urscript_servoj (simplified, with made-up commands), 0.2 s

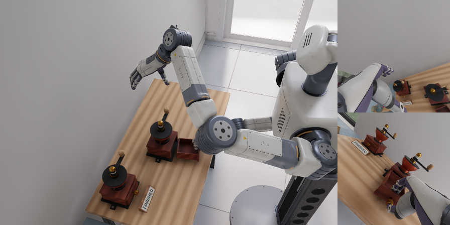R joints -20 0 -25 124 -32 -59 29, 413 -93 61, 26 -2 -97, 96 -6 26, 27, tips 15 25 124, 23 67 125, 6 68 125, -10 42 56, -22 42 51. L joints 111 5 -74 68 70 -98 60, 608 -48 545, 0 0 -100, -100 0 0, 96, tips 15 12 123, 21 -106 124, 4 -106 125, -13 -107 122, -28 -104 102. Torso joints 779. Base. Camera 444 772 1333, 9 -65 -76, -100 -7 -6
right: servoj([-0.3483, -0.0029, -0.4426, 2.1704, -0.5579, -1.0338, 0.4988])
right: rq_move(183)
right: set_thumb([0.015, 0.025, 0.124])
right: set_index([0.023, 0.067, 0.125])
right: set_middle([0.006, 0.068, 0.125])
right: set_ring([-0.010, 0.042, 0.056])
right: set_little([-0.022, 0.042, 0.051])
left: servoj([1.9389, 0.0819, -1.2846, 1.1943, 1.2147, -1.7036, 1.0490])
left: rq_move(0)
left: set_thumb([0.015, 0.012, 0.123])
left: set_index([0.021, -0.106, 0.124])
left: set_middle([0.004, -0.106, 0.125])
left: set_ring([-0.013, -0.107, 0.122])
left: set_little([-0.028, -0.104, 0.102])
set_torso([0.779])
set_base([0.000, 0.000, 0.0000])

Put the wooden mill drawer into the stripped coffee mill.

right: servoj([-0.3442, 0.0009, -0.4434, 2.1670, -0.5598, -1.0351, 0.5075])
right: rq_move(221)
right: set_thumb([0.018, 0.052, 0.116])
right: set_index([0.022, 0.054, 0.121])
right: set_middle([0.006, 0.055, 0.120])
set_base([0.000, 0.000, -0.0002])
